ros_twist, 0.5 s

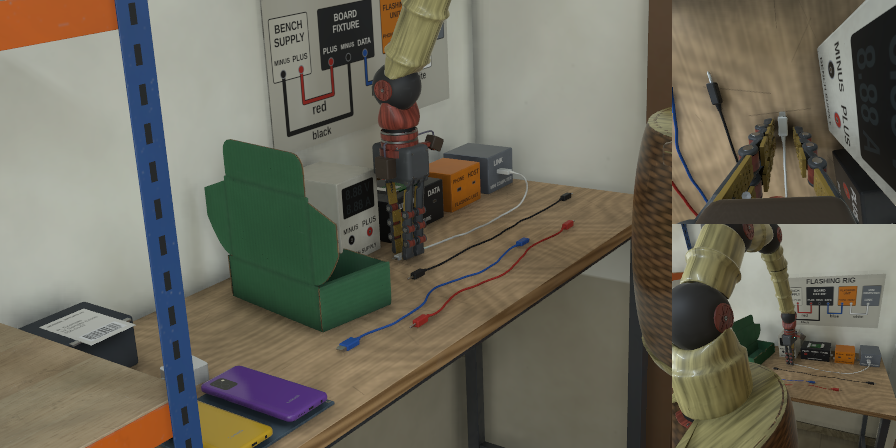R 585 249 24, -1 0 -100, 97 23 0, 25. Camera -880 1121 617, 85 -43 -31, -47 -88 -7

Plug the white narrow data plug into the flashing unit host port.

twist: {linear: {x: 0.000, y: 0.001, z: -0.008}, angular: {x: 0.00, y: 0.00, z: 0.00}}
gripper: {position: 0.024}
